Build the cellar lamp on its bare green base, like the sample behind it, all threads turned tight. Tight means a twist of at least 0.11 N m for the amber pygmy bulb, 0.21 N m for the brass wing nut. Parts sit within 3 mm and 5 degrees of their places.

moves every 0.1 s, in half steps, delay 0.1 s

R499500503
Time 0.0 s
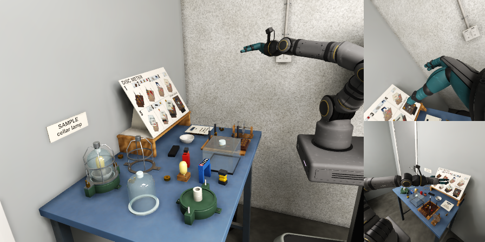C519 R575523547409517538538496593080t513490603i518589604m503590605e647534439

B502503499
B508510495
B516521490
B525531486
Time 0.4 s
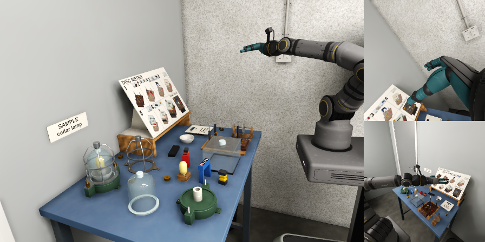C519 R572523546410517539539496592080t513490603i518589604m503590605e643534436

B532540482
B537546479
B540550477
B541552477
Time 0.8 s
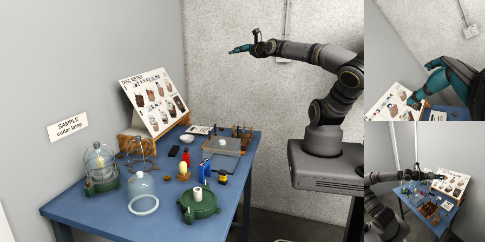C519 R557523537412517544544496590080t513490603i518589604m503590605e621534424

B540551477
B538547478
B534542480
B528535484
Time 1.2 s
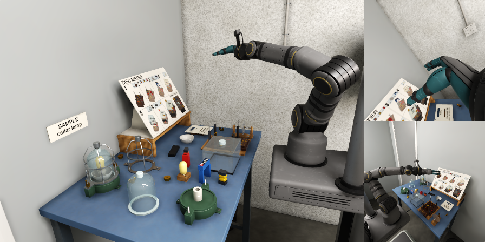C519 R539523529415517550550496587080t513490603i518589604m503590605e597534412

B520526488
B512515493
hold
hold
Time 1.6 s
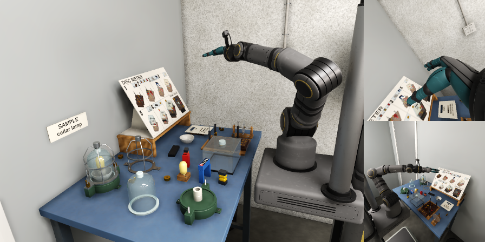C519 R533523526416517552552496585080t513490603i518589604m503590605e588533409

hold
hold
hold
hold
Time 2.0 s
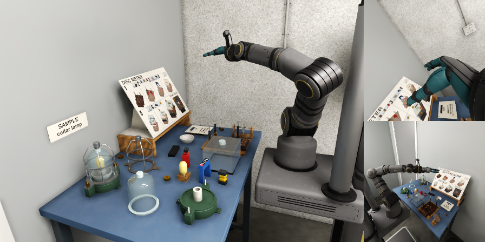C519 R533523526416517552552496585080t513490603i518589604m503590605e588534408

hold
R492522507494496494500
R486548514484490486500
R476582522473482478500e521458541
R470606528466478472500e527446563
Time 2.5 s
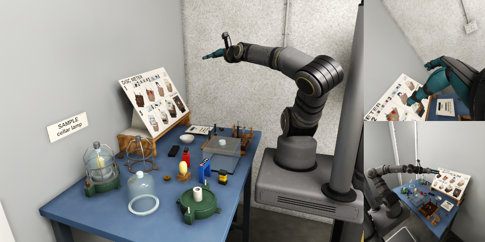C519 R532529528415525547548498588080t513490603i518589604m503590605e590531411

R465622532461474468500e523438581
R461632533460472466500e516438596
R459634534457470464500e504442611
R459636534457470464500
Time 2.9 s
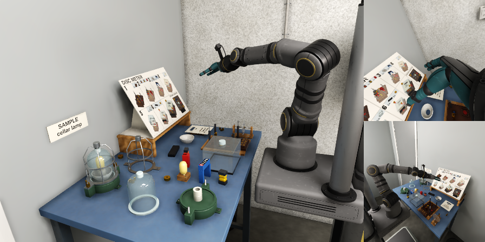C519 R526550532417549526535511593080t513490603i518589604m503590605e592521425

R460638536457470464500
R461636533457472464500
R465614527466478470500
R473588520476484475500
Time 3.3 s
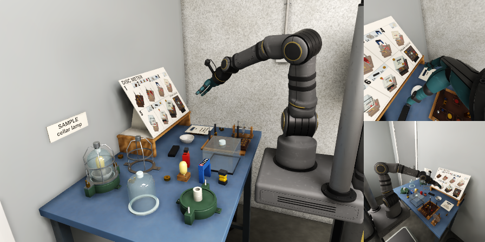C519 R519573536427568500525526593080t513490603i518589604m503590605e591515448

R478564516486488479500
R480554516491490482500
R475564520496490476500e540524634
R466592523502490465500e497538631
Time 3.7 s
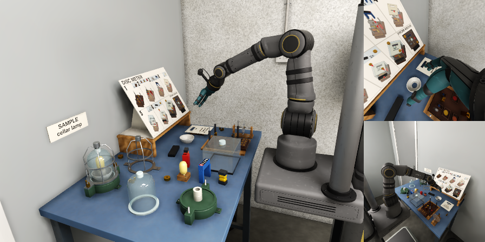C519 R516583538435575490522531593080t513490603i518589604m503590605e599516469

R460620525512492451500e453550621
R456634525524494442500e416558603
R459622521533496443500e402558576
R466598517535498451500
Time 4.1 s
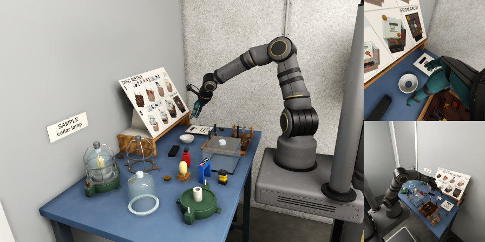C519 R511603542459591495525517595080t513490603i518589604m503590605e590524487

R476564511530500466500
R488534507518500481500
hold
R499504503503500497500
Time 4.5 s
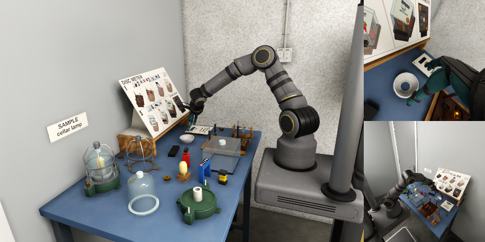C519 R508612544473596507526500597080t513490603i518589604m503590605e581529491

R500500500
hold
R500502500
R494514502
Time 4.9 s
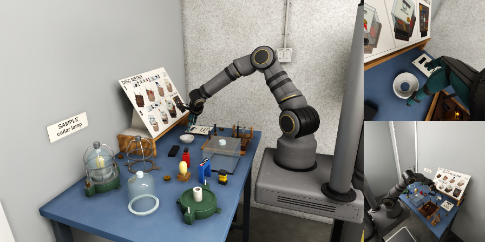C519 R508612544473596507526500597080t513490603i518589604m503590605e580529491

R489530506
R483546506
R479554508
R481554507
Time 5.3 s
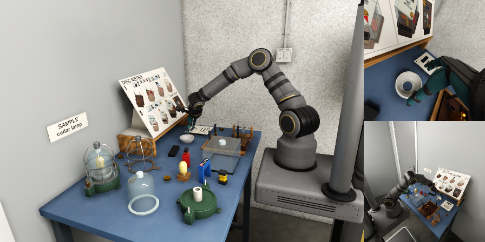C519 R506618545473596507526500597080t513490603i518589604m503590605e577533493

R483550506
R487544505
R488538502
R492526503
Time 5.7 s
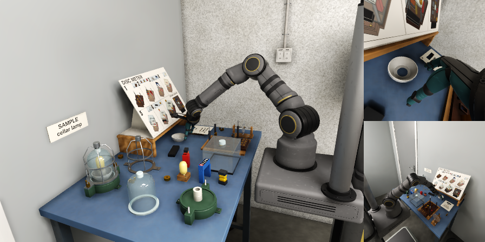C519 R504626545474596507526500597080t513490603i518589604m503590605e573537496

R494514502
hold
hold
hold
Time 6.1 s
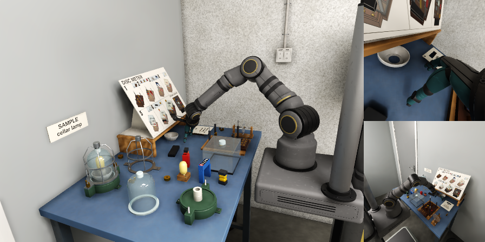C519 R503628546473596507526500597080t513490603i518589604m503590605e572538496

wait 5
R493500505502502506500
R486500509504504511500e500508506
R476502515508508521500
R466502519508510527500
R459504521510512533500
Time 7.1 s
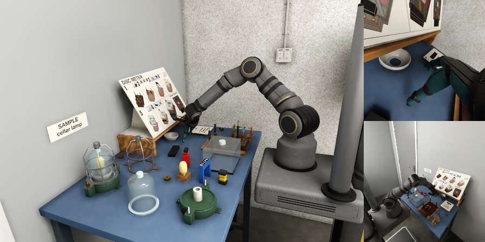C519 R500628547467594510528499596080t513490603i518589604m503590605e571540497

R456504525513512536500
R458504524513512536500
R459502523512512534500
R466502519510510526500
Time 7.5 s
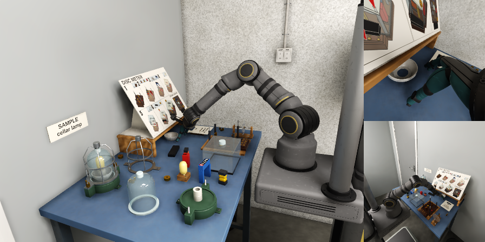C519 R493628551451585519535499594080t513490603i518589604m503590605e568543498

R473502514508508521500
hold
R493500505503502508500
hold
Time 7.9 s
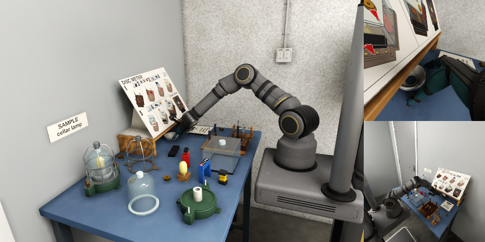C519 R488628553443578524539500592080t513490603i518589604m503590605e566546498

hold
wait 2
R498500501
R492500503
R489500506
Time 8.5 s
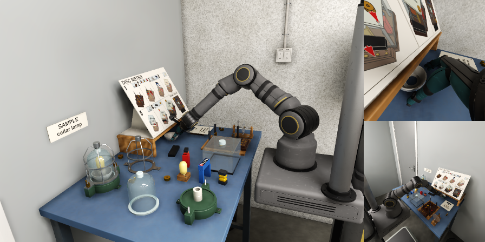C519 R488628554442578524539500592080t513490603i518589604m503590605e566546498

R488500507
R488500507
R486500507
R485500505
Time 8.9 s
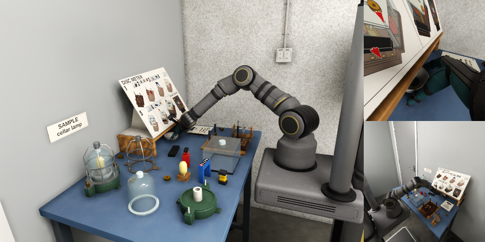C519 R486628555442578524539500592080t513490603i518589604m503590605e565548498

R485500505
R489500504
R492500503
hold
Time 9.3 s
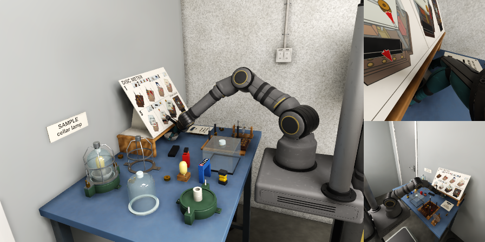C519 R484628555442578524539500592080t513490603i518589604m503590605e564549499

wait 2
Rt500502501i500498501m500497500
Rt500505501i500495501m500495500
Rm500495500
Rt500506500i500495500m500495500
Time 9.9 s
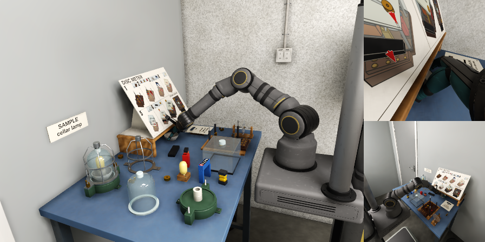C519 R484628555442578524539500592078t513494604i518584605m503585605e564549499

Rt500506500i500495500m500495500
Rt500506500i500495500m500495500
Rt500501500i500499500m500495500
Rm500495500
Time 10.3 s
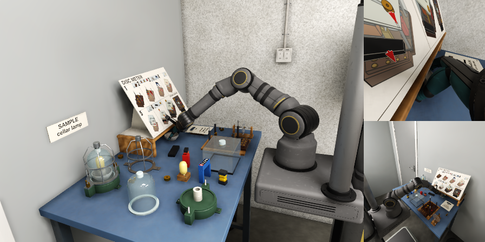C519 R484628555442578524539500592070t513498604i518581605m504580605e564549499

Rm500495500
Rm500495500
Rm500495500
Rt500505501i500498501m500499500
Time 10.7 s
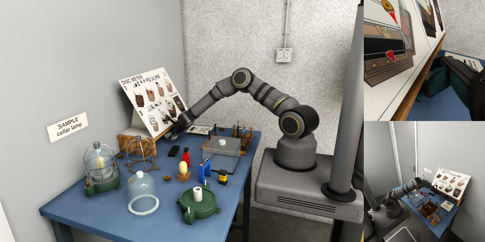C519 R484628556442578524539500592068t513497604i518581605m503575605e564549499

Rt500509501i500495501
hold
Rt500507501m500499500
hold
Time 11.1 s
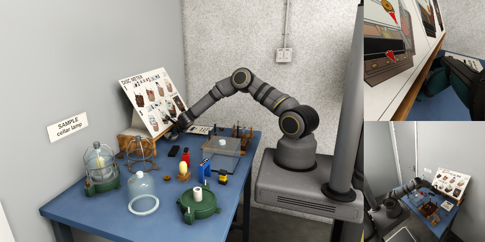C519 R484628555442578524539500592067t513499604i518581605m503575605e564549499

hold
R515498495499502498500
R529496487499504496500
R544494482498506494500
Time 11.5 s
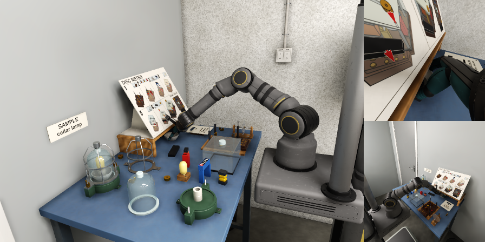C519 R485628555443578525540500592067t513499605i518581605m503575605e564548498

R549494478497508492500
R553496476495508493500
R553498476495508491500e524470496
R549500478495506491500e524474496
